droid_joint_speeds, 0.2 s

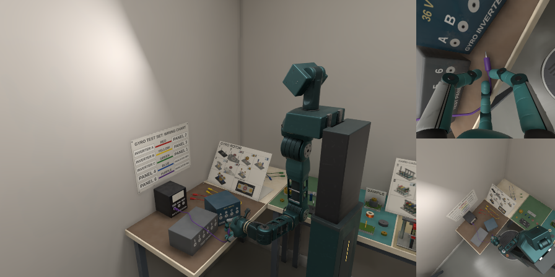R joints -90 -15 114 -85 -92 -99, 294 204 19, 71 -2 -71, -71 2 -71, 18, tips 0 -17 152, 15 8 152, -15 9 152. Torso joints 632. Base. Camera -456 961 867, 72 -62 -31, -67 -75 -4

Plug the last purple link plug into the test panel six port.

[0.00, 0.00, 0.00, 0.00, 0.00, 0.00, 0.86, 0.000, 0.000, 0.000, 0.000, 0.000, 0.000, 0.000, 0.000, 0.000, 0.000, 0.000, 0.000, 0.00]
